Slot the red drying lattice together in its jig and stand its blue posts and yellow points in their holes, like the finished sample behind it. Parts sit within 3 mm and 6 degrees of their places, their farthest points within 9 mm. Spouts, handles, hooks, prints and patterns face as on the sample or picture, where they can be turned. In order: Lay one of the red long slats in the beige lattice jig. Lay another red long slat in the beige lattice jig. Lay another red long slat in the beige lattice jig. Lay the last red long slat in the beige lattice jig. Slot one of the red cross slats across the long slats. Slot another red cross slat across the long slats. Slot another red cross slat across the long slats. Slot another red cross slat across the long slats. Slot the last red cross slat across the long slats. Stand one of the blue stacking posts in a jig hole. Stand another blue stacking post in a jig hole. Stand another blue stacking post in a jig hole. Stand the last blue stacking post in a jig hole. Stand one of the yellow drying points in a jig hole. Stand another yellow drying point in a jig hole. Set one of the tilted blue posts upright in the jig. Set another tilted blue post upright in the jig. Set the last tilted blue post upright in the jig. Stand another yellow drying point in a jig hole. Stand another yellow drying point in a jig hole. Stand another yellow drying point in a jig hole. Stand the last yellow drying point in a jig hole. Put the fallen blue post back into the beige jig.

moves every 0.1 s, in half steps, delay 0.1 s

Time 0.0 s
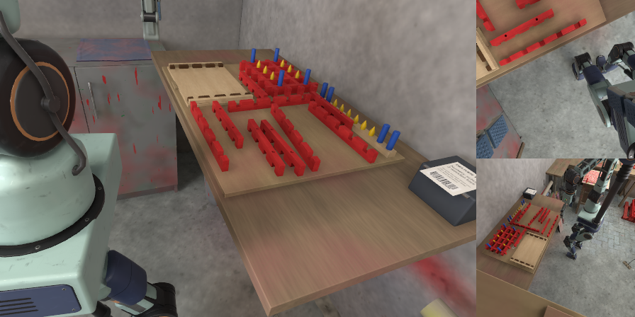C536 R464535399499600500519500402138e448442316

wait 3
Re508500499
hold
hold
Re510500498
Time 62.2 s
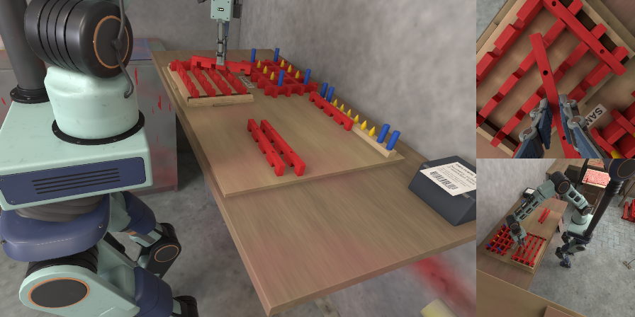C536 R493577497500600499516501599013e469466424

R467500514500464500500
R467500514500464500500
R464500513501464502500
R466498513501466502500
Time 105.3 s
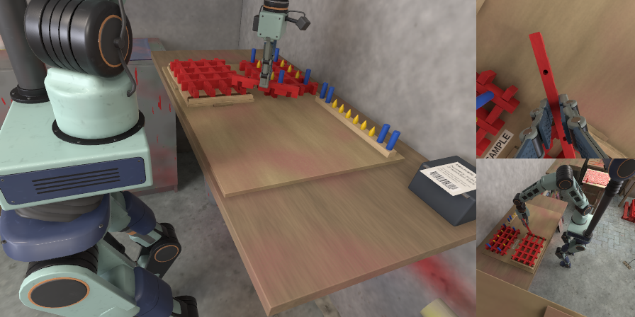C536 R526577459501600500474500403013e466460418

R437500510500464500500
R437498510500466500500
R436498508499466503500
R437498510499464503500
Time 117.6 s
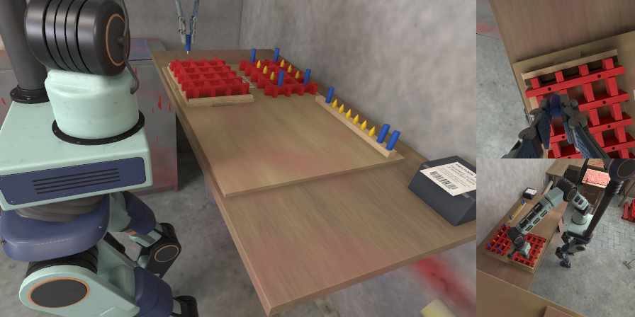C536 R463568511500600500593500537015e454467429

R493516503
R498510501
hold
hold
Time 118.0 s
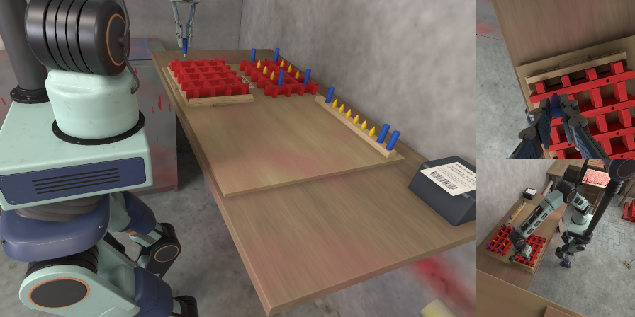C536 R461571512500600500593500537015e453468430

hold
R502508499
R501518497499500498500
R501520497
R500516500
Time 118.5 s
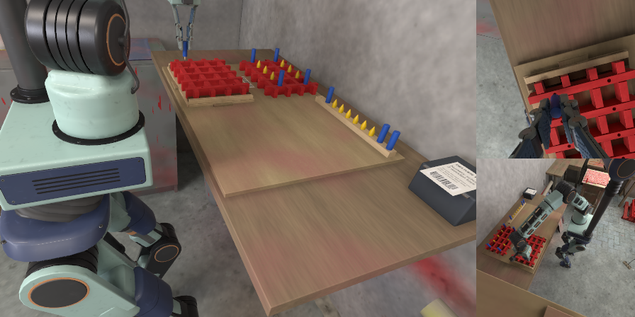C536 R461573511500600500593500537015e453469431

R500514500
R500516500
R500516500
R500512500
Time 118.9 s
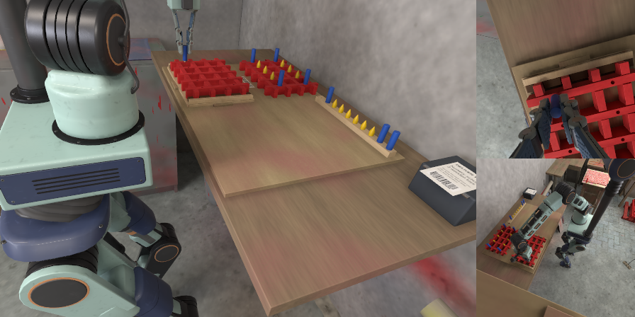C536 R461577511500600500593500537015e453470432

R500508500
hold
hold
R500502500500500500511
hold
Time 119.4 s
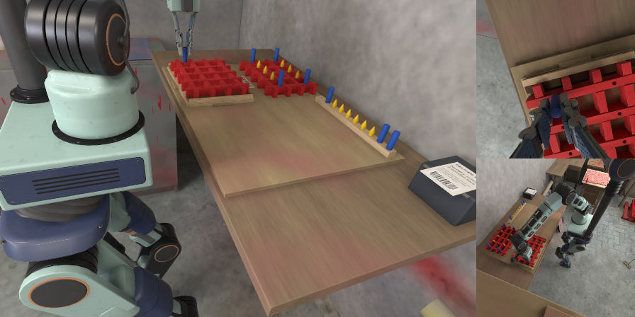C536 R461577511500600500593500537014e453470432

hold
hold
R500490500
R500474500
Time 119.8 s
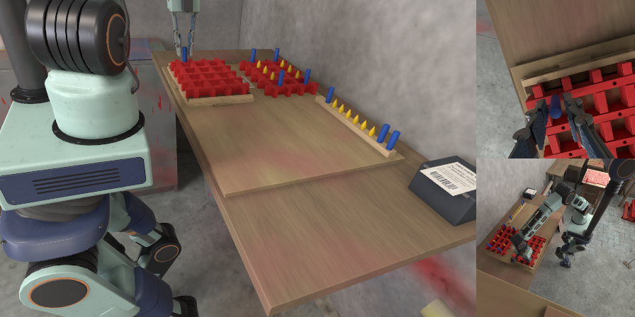C536 R461578511500600500593500537026e453470432

R502452499
R504430498
R525430491
R560448478
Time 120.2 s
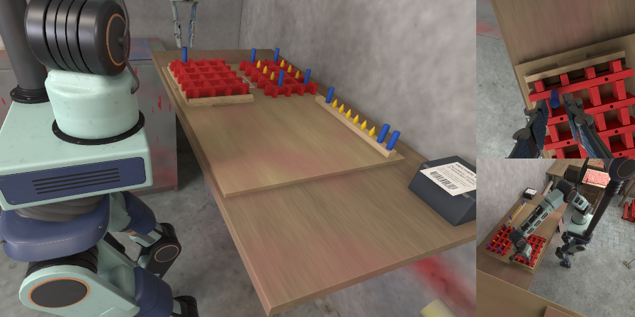C536 R462568511501600500593499537026e453467429

R589474468
R598498464
R598508464
R600512463
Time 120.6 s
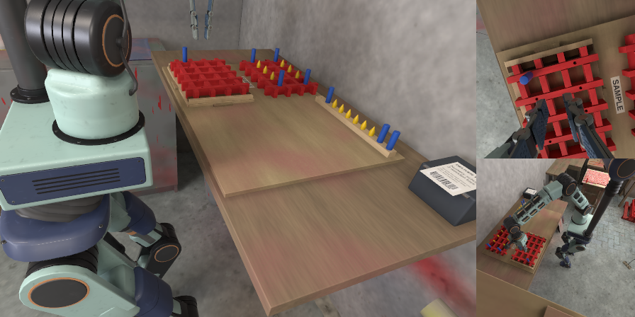C536 R478561505500600501593500537026e460463424

R601512462
R600512463e534504494
R598514464e533508496
R598514464
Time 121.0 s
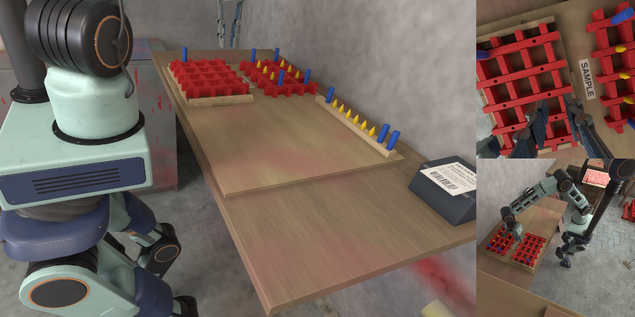C536 R500564497500600500593500537026e468463421

R600512463
R600512463
R600512463498500501500
R600512463
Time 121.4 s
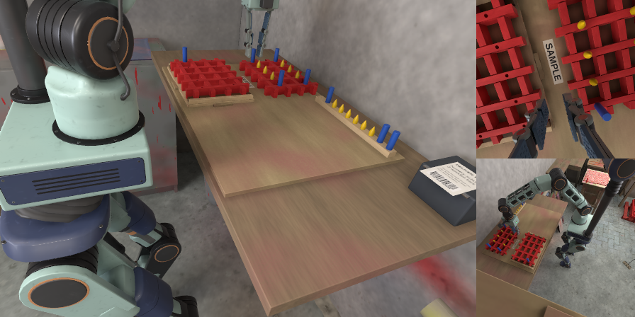C536 R522567489500600501593500537026e477466420

R600512463
R600512463
R598514464
R600514463
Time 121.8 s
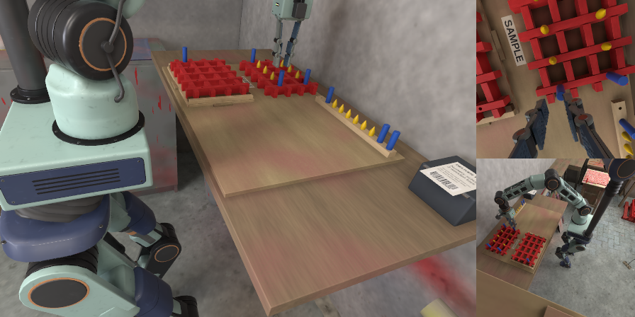C536 R544569481499600500593501537026e489472419

R598512464
R600512463
R592512466
R581512471
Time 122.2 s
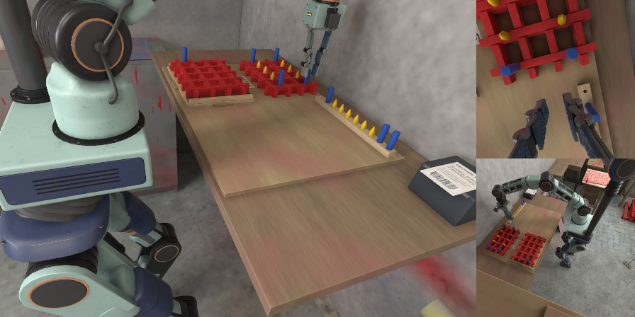C536 R566572473499600500593501537026e502481418

R562508477
R542506486
R523504492
R510506498
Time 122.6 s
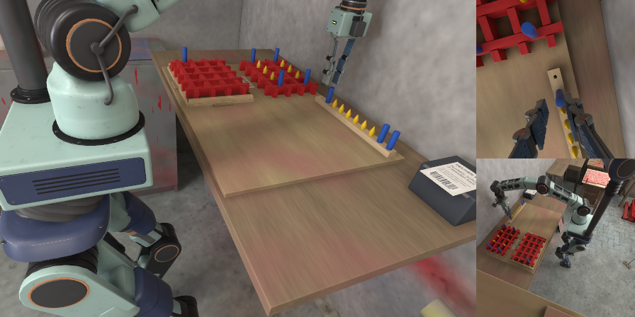C536 R580574468499600500593501537026e510491416

hold
R500502500
hold
hold
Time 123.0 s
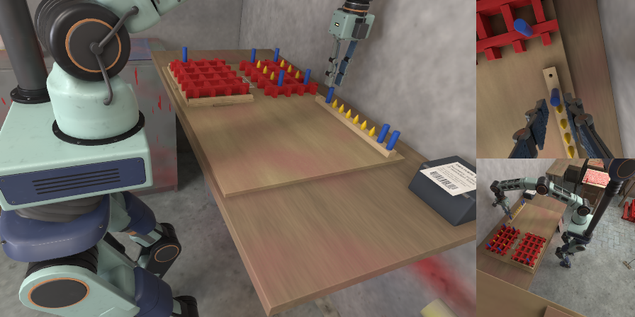C536 R581575468500600500593500537026e511492416

R500512500500502500500
R500526500
R500534500
R500532500
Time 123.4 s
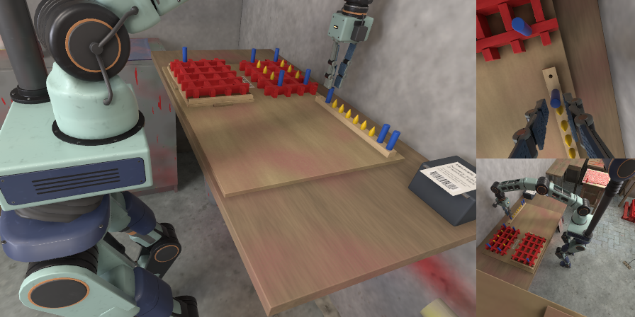C536 R581577468500600500593500537026e511493417

R500522500
R500516500
hold
hold
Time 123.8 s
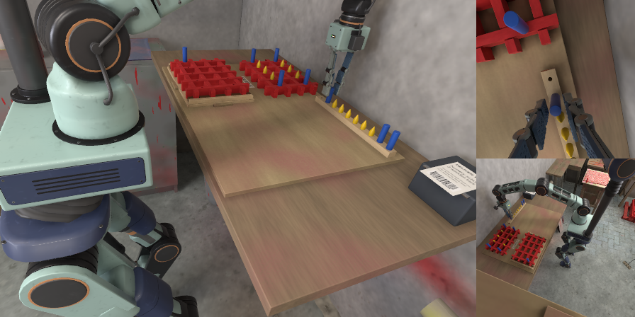C536 R581583468500600500593500537026e512495417

R500500500500500500474
hold
hold
hold
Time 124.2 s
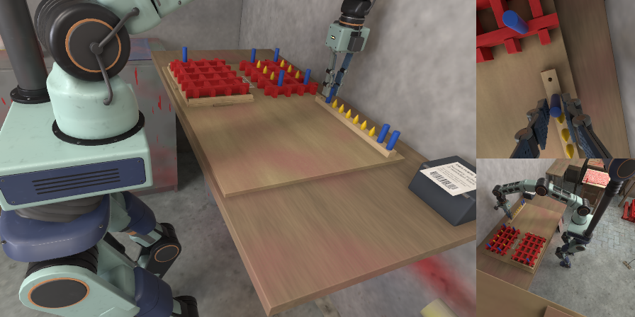C536 R581583468500600500593500537017e512495417

hold
hold
R500496500
R500486500
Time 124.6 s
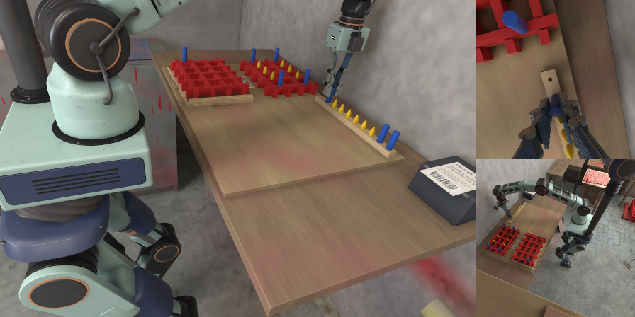C536 R581583468500600500593500537014e512495417

R500470500
R500448500
R496430502
R480422509
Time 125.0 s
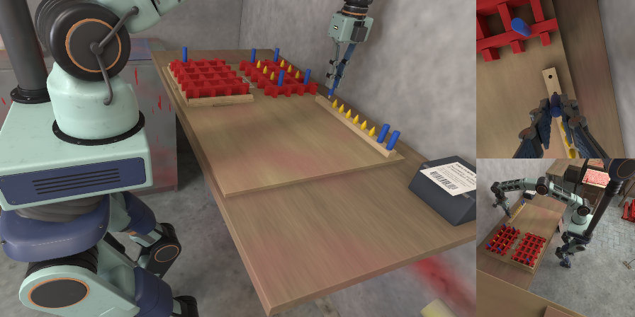C536 R581574468500600500593500537014e511493416

R459428522
R435454537e453456516
R416486548
R407502552
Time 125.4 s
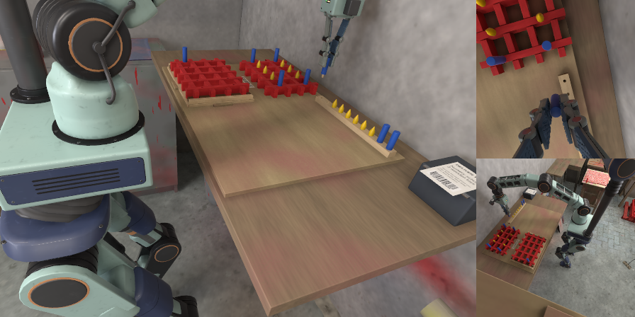C536 R570562474500600500593500537014e505485417

R407508552
R407510552
R409510551
R407510552
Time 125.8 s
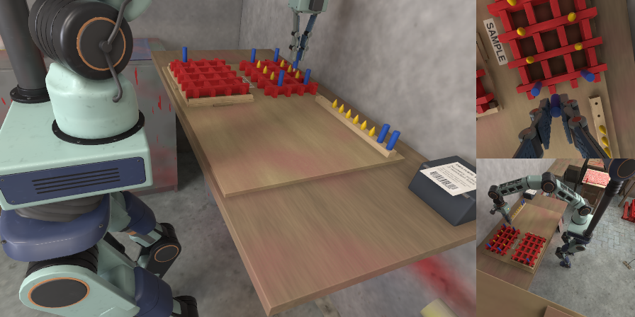C536 R550564485500600500593500537014e493477421

R407510552
R407512552
R407510552
R407510552
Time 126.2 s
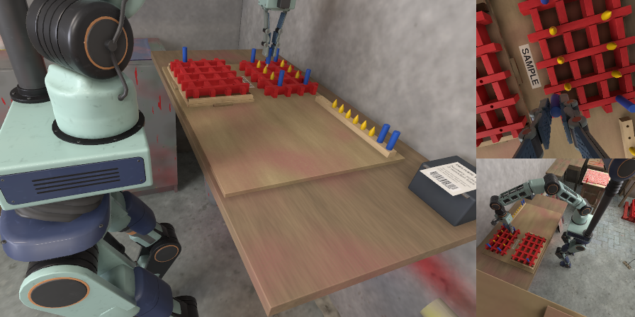C536 R530566496500600500593500537014e484474425

R407510552
R409512551
R409510551
R405510552502500499500
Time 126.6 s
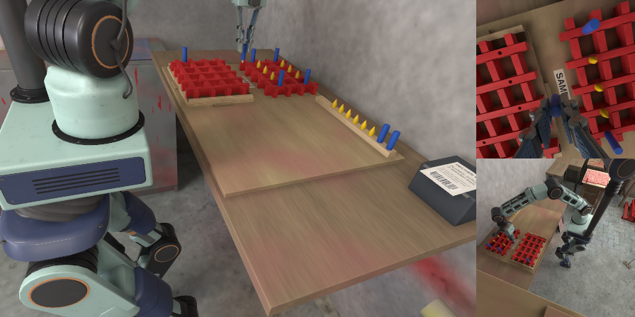C536 R509568507500600499593500537014e475474430

R407510552
R417510545
R434508538
R453504527
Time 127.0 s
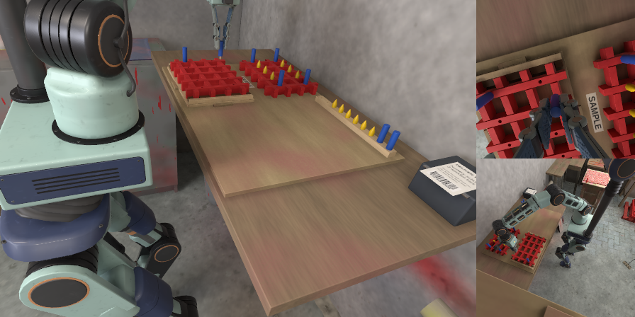C536 R490570517500600500593500537014e467477436

R468504516
R486504508
R497504503
R500504500
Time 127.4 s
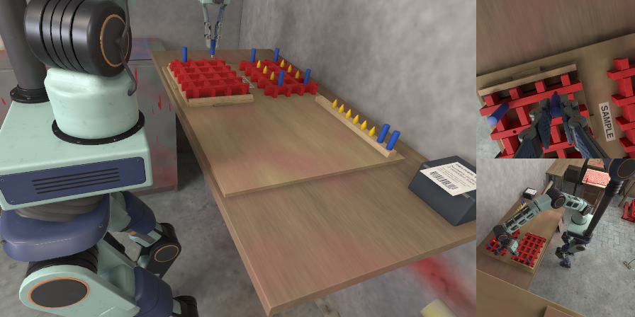C536 R484571521500600500593500536014e464480438

hold
R500500500
hold
hold
R502504499
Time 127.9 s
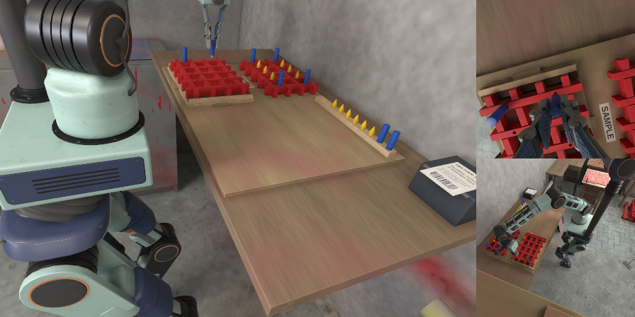C536 R484572521500600500593500537014e464480438

R501508502
R501512502
R500514500
R500516500e493506505
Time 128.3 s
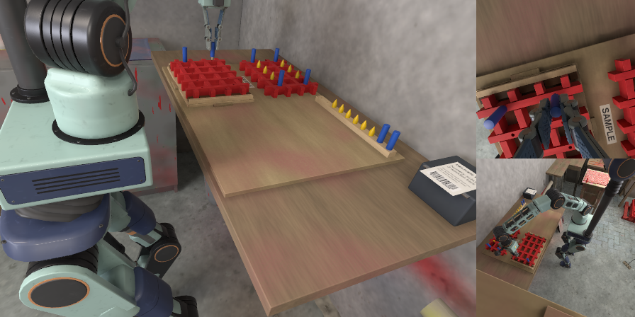C536 R485574521500600500593500537014e464480439

R500516500
R500516500
R502512499
hold
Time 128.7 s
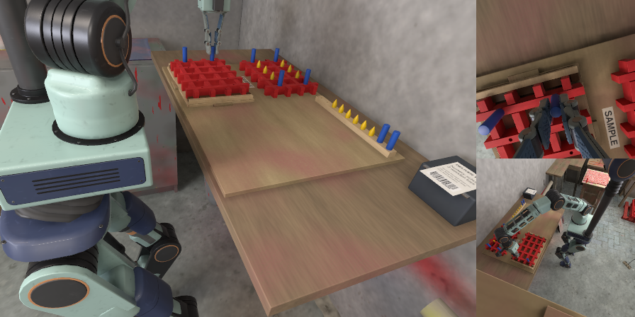C536 R485577521500600500593500537014e463482440

R500504500
hold
hold
R500504500500500500511
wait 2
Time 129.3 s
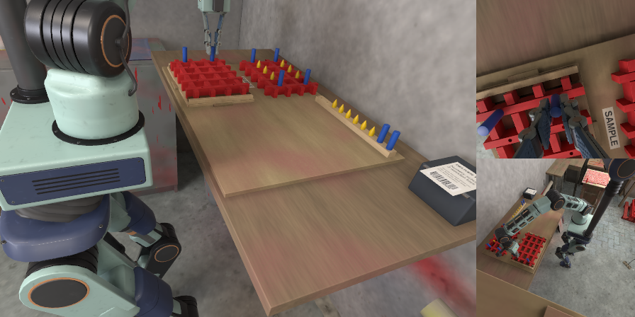C536 R484577521500600500593500537018e463482440

hold
R500490500
R501474502
R502452499
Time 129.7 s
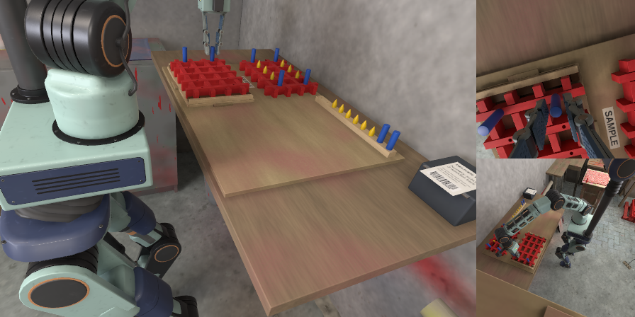C536 R484576521500600500593500537026e463481439

R503432497
R519430483
R545444458
R567472438
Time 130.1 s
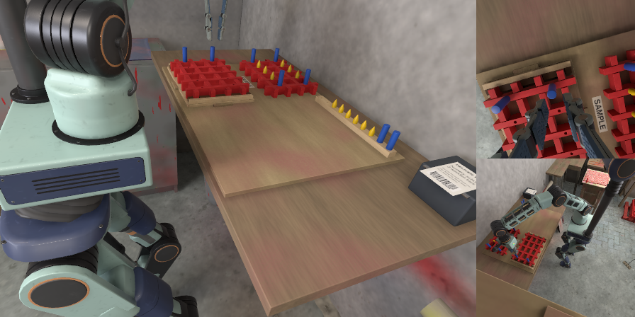C536 R487563518501600500593499537026e463477436

R575492432
R576504430
R576508430498500501500
R576510430
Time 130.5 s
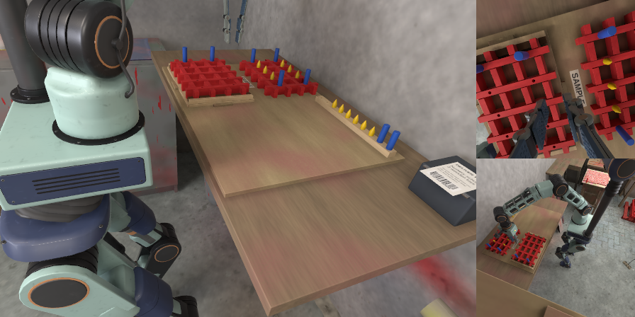C536 R504561503500600500593500537026e469468427

R578512429
R578510429e522484471
R576508430e522488475
R576508430
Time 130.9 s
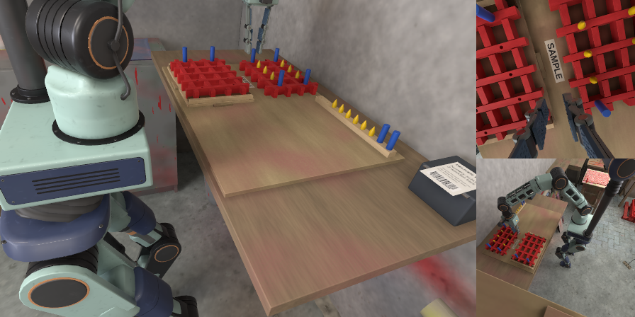C536 R521563488500600500593500537026e475464419

R578510429
R576510430
R576510430
R576510430
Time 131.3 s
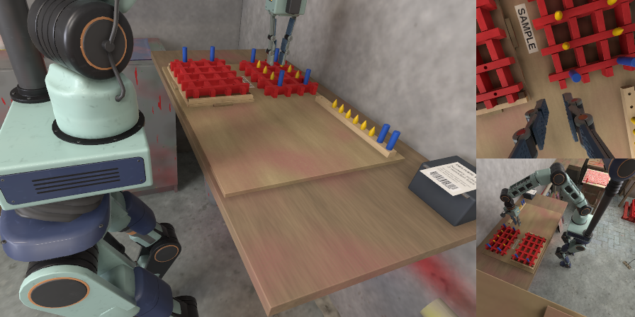C536 R538566473500600500593500537026e482463413

R576510430
R576510430
R576510430
R578510429
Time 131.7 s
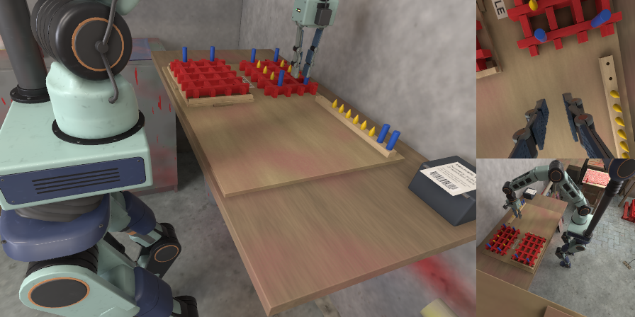C536 R554568457500600500593500537026e489464408

R577508431
R576510430e539522485
R576510430e539524485
R576510430
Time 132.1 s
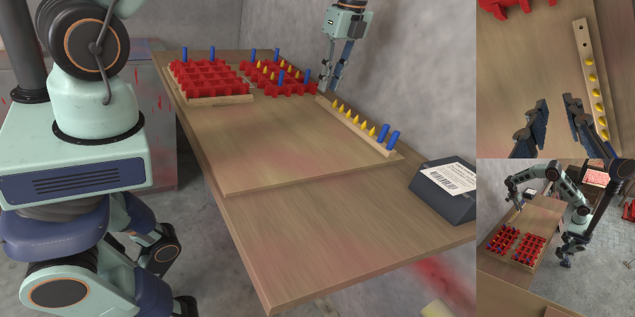C536 R571570442500600500593500537026e498468403

R576508430500500500500
R576510430
R577510431
R570510436
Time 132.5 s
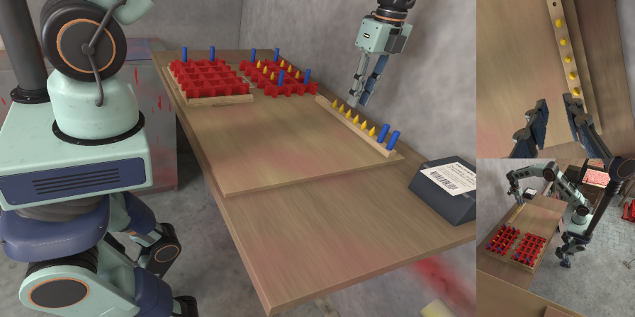C536 R588572427499600500593501537026e509474398

R562508442
R548506455
R533504470
R520504485
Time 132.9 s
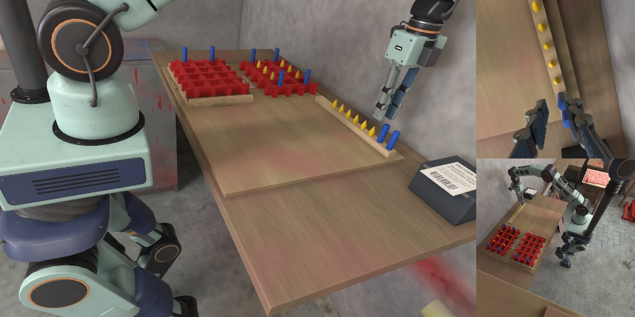C536 R601573416500600501593500537026e518483393

R508506494
hold
hold
hold
